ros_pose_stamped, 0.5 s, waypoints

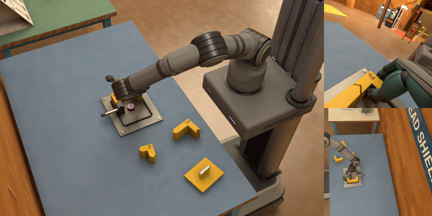R 415 -168 40, 6 -37 -93, -97 -26 4, 20, tips 15 22 105, 15 55 105, 3 52 105. Base. Camera 746 716 1082, -28 -57 -77, -90 44 0
pose: {position: {x: 0.4155, y: -0.1676, z: 0.0403}, orientation: {x: 0.781, y: -0.595, z: 0.139, w: 0.130}}
gripper: {position: 0.0197}
thumb: {thumb_x: 0.0146, thumb_y: 0.0216, thumb_z: 0.1045}
index: {index_x: 0.0153, index_y: 0.0554, index_z: 0.1048}
middle: {middle_x: 0.0029, middle_y: 0.0523, middle_z: 0.1050}
base: {forward: 0.0000, left: 0.0000, turn_left: 0.000}

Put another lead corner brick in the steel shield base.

pose: {position: {x: 0.4169, y: -0.1674, z: 0.0501}, orientation: {x: 0.781, y: -0.595, z: 0.140, w: 0.130}}
gripper: {position: 0.0504}
thumb: {thumb_x: 0.0133, thumb_y: 0.0074, thumb_z: 0.1035}
index: {index_x: 0.0173, index_y: 0.0720, index_z: 0.1049}
middle: {middle_x: 0.0028, middle_y: 0.0693, middle_z: 0.1051}
base: {forward: -0.0001, left: 0.0001, turn_left: 0.000}
